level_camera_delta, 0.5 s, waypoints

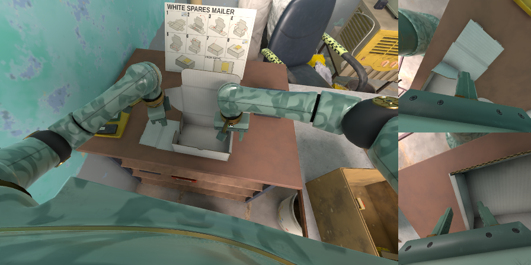R 123 550 309, 16 99 -4, -96 17 21, 56. L -133 513 350, 7 100 0, -21 2 98, 0. Base. Head 13 59. Camera 612, 0 86 51, 100 0 0

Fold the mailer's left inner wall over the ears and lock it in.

R526466495500500505500 L399527521495400505500 B500500500
